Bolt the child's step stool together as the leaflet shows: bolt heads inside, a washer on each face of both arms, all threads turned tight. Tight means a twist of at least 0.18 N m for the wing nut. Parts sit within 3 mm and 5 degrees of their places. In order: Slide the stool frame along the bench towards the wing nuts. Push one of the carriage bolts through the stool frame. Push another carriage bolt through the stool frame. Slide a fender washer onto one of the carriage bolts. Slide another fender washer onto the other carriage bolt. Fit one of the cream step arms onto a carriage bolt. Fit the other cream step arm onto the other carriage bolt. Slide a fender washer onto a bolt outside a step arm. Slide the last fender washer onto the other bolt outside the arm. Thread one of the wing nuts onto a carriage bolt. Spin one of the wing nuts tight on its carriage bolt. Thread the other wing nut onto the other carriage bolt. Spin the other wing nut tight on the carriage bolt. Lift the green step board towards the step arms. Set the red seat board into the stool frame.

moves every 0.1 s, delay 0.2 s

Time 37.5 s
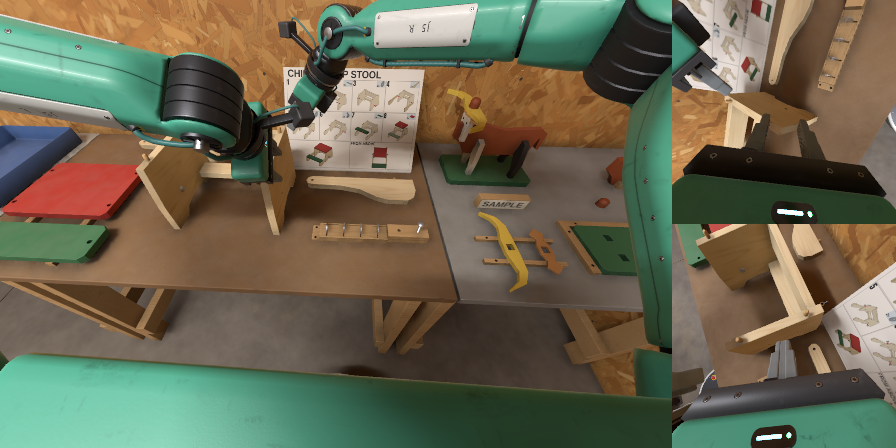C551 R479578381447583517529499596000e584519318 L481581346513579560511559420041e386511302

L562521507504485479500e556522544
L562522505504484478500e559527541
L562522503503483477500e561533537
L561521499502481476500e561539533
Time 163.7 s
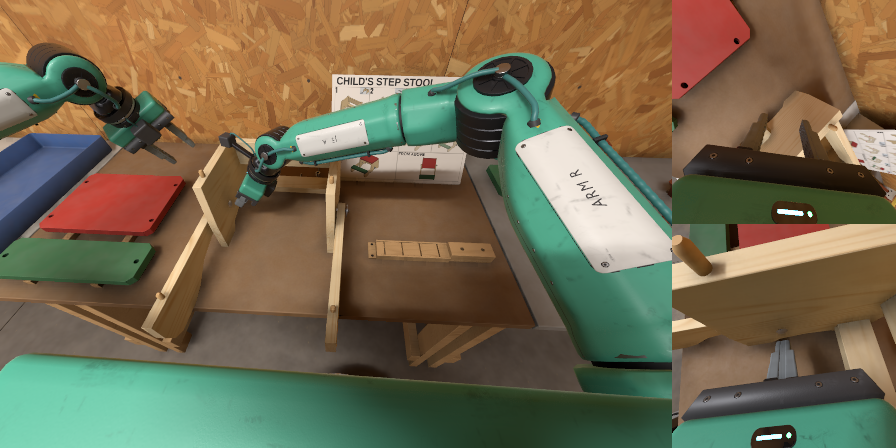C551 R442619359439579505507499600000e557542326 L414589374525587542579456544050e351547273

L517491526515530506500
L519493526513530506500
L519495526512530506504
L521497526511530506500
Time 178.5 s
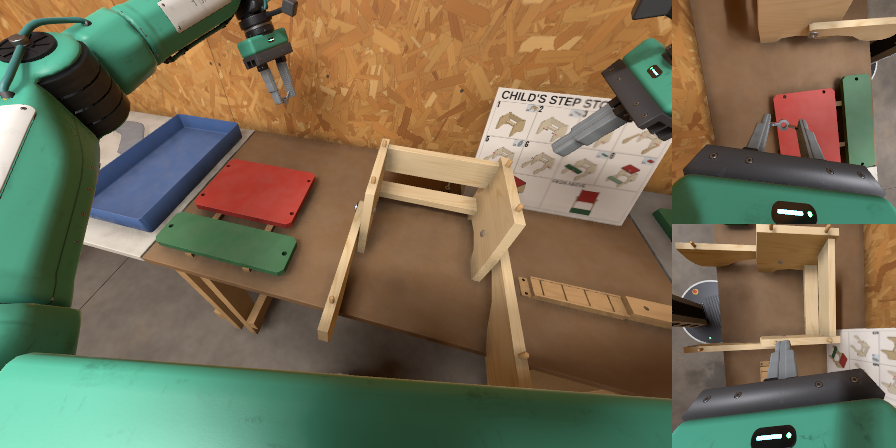C551 R590560330468593520515484598000e662534248 L472572402529594481447500415039e417537329

R465530514493502512500 L513512490490475509500
R456537519493503513500 L517516488487469511500
R454533519495503510500 L516515488486469511500
R452531517497502507500e483489538 L514514486485470510500
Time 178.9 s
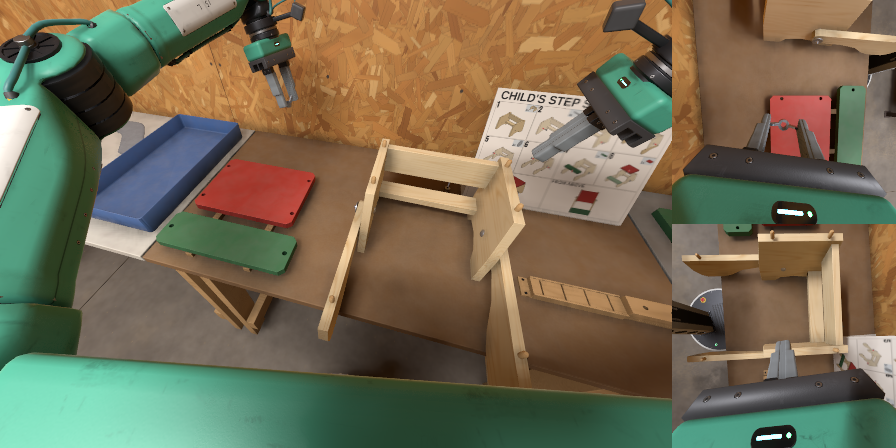C551 R579570335457589514519493598000e660534255 L477576400525594478473485405039e419538330

R451530517498502505500 L512513485485470510500
R453532517499503504500 L511513485484470511500
R455535516499503503500 L512513486483470511500
R458538514500503503500 L512513486483471511500
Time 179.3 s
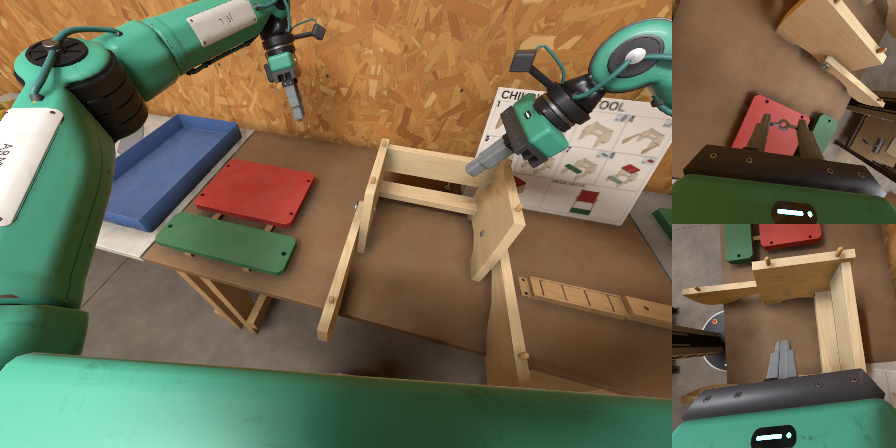C551 R562581342451586512522499598000e653530271 L482582395523592469514465407039e424540332

R460542513501503504500 L512512485483472511500
R465545510502503505500 L510511486482472511500
R470548507502502505500e483514530 L510511486482472512500e512509503
R474551505502502506500 L511511486481472512500
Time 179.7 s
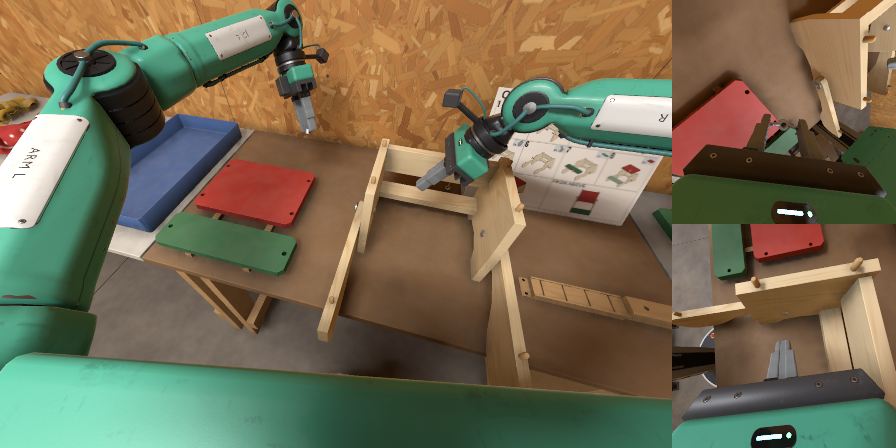C551 R544600349447584515526500596000e645532285 L488588389526585454559449437039e428544333

R477548503502501506500 L511511486481473512500
R486530501502501504500 L509512486480474512500
R494511499 L509511486480474513500
L509510486480474513500
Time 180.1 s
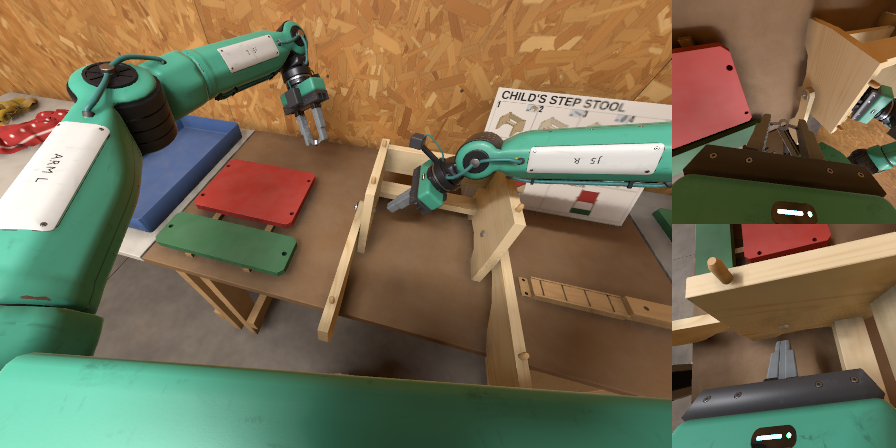C551 R535618350442579517528500596000e639539294 L492593384531577444582449475039e429548334

L509509487479475513500
L509510488478475513500
L509511488478476513500
L508510488478477513500
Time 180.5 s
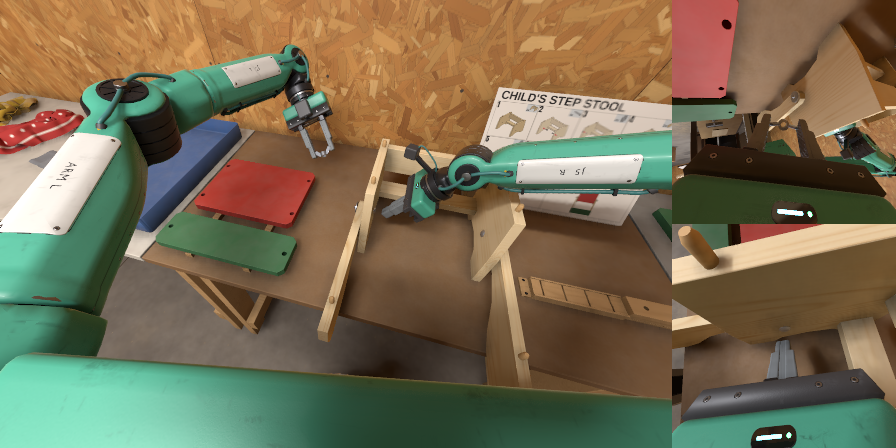C551 R535619350441579518528499596000e639539295 L496597380540565436591465522039e428553334

L508509488477477514500e495510499
Re499503502 L508509488476477514500e494509499
L508510489476478513500
L508511489475479513500
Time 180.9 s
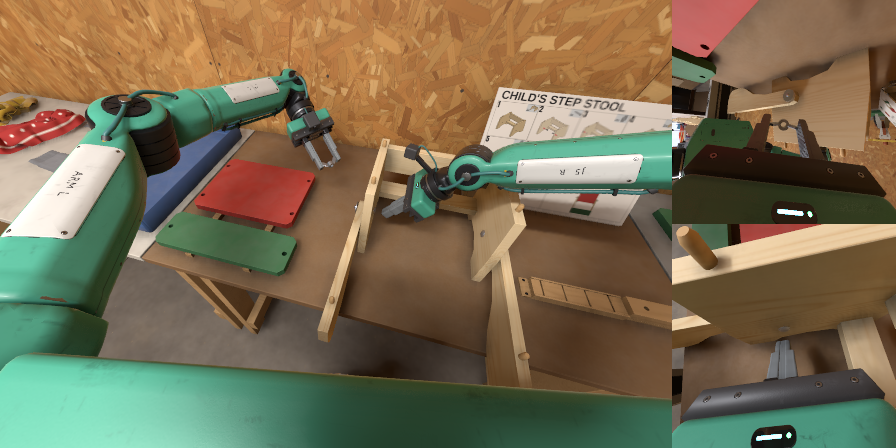C551 R535619350441579518528499596000e639539294 L500602375552551432581496559039e424557333

L508510490474479513500
L508510490474480513500
L508510489474481513500
L508511489473481513500
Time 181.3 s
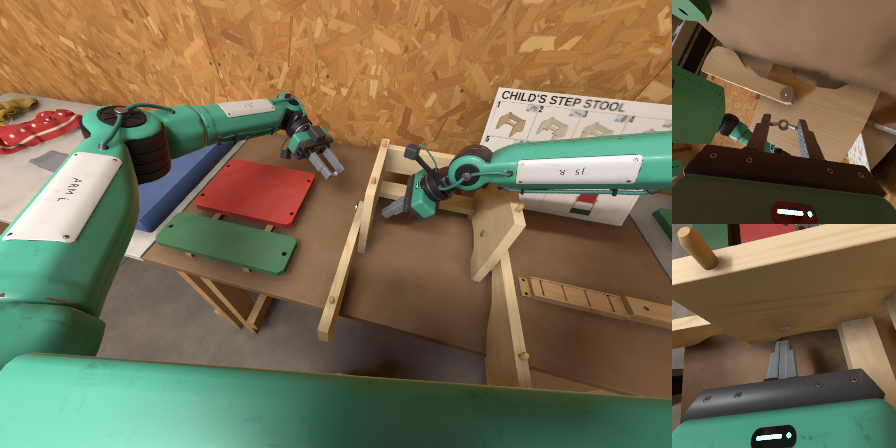C551 R535619350441579518528499596000e639539294 L504607371565537434557534575039e419561332

L508511488472481512500
L509513485472483511500e487507495
L510515482473485510500
L507510487483491506500
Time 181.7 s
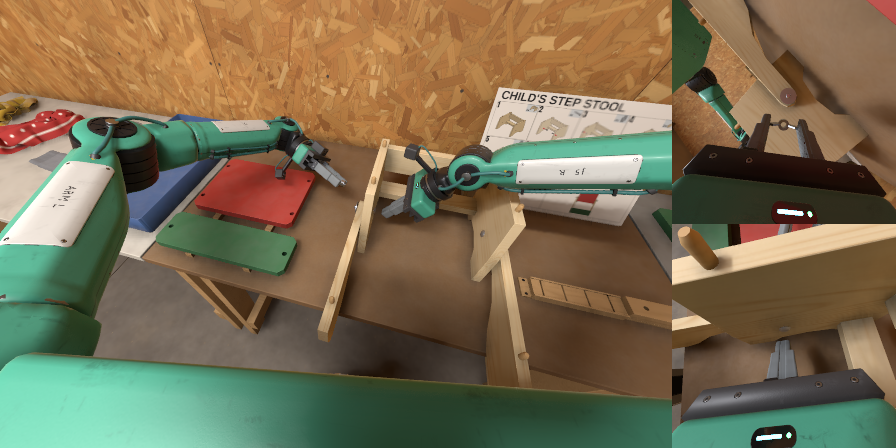C551 R535619350441579518528499596000e639539294 L508612367577524441528571565039e412565330

L502503494493496503500
hold
hold
hold
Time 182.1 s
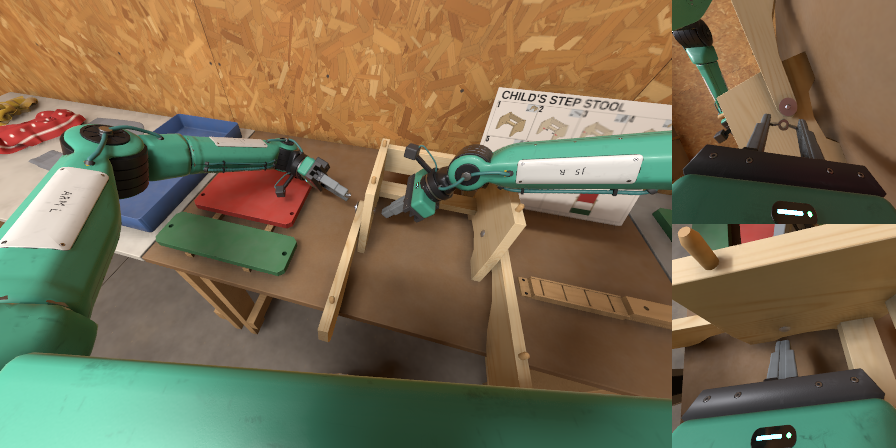C551 R535619350441579518528499596000e639539295 L510615363582518446515585551039e410565330

L500499499
hold
R500499499 L501499499
hold
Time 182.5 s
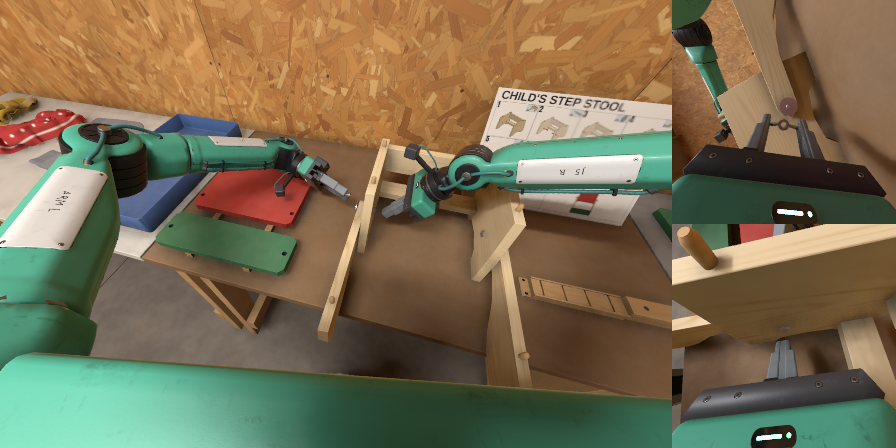C551 R535619350441579518528499596000e639539295 L510615363582518446515585551039e410565330

hold
hold
hold
hold
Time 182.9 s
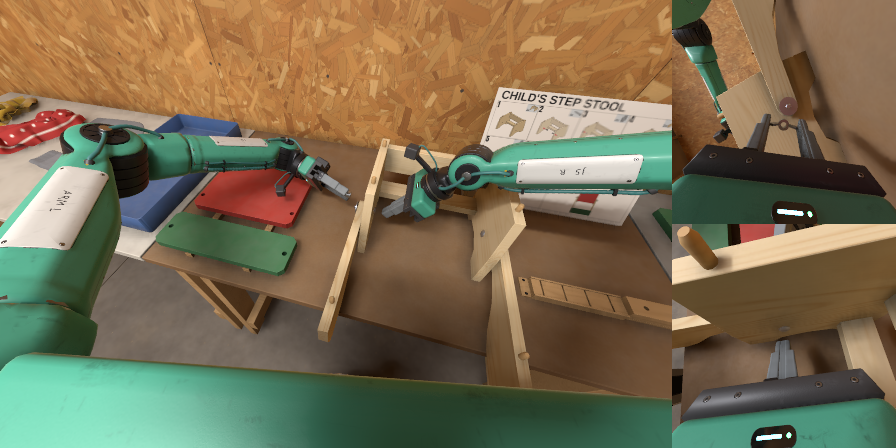C551 R535619350441579518528499596000e639539294 L511615363582518446515585551039e410566330

hold
hold
hold
hold
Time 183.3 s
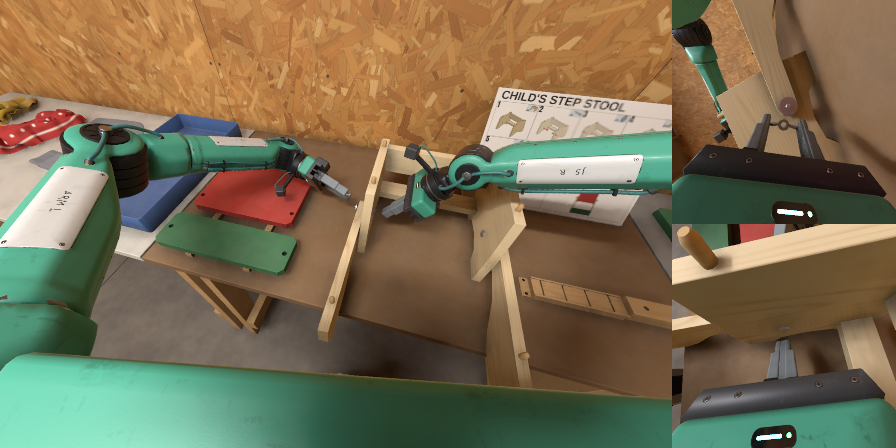C551 R535619350441579518528499596000e639539294 L511615363582518446515585551039e410566330

hold
hold
hold
hold
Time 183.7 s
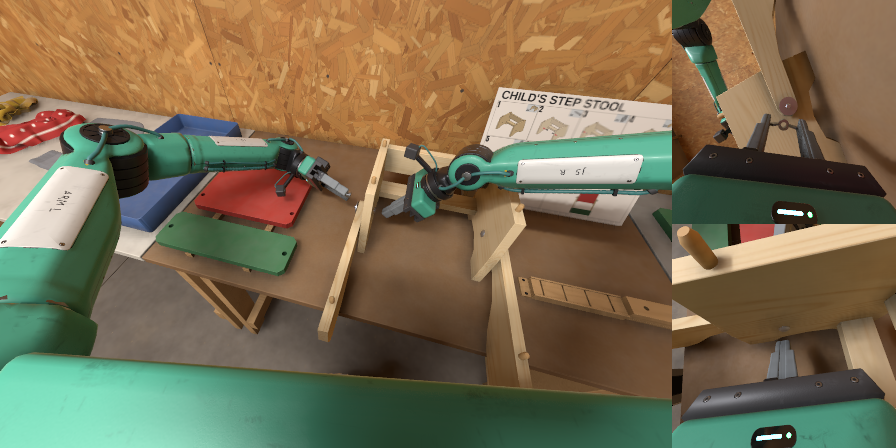C551 R535619350441579518528499596000e639539294 L511615363582518446515585551039e410566330

R496503502
R492505505
R490504505
R492501503
